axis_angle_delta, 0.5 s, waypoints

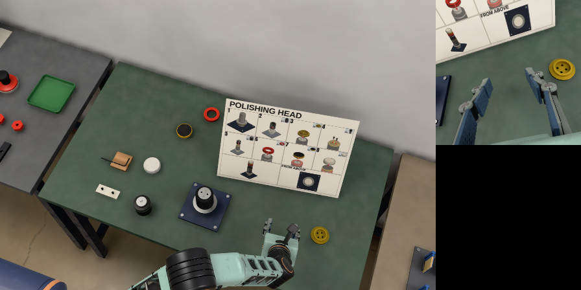R 411 -378 94, 70 -2 -71, -4 -100 0, 66. Base. Camera -153 -289 1614, 47 10 -88, 20 -98 0

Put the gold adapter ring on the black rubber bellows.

position: 1.1 -12.2 -2.7; rotation: -0.04 -0.11 -0.99 10.5
